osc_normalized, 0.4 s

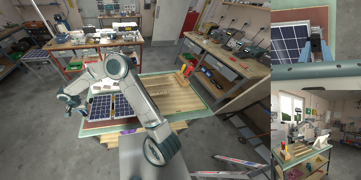R 362 453 133, -1 -1 -100, 3 100 -1, 22. Base. Camera 0 137 738, 64 -11 -76, -17 -99 0

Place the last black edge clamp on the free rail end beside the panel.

[-0.007, 0.004, -0.097, 0.000, 0.000, 0.016, 0.99, 0.000, 0.000, 0.000]
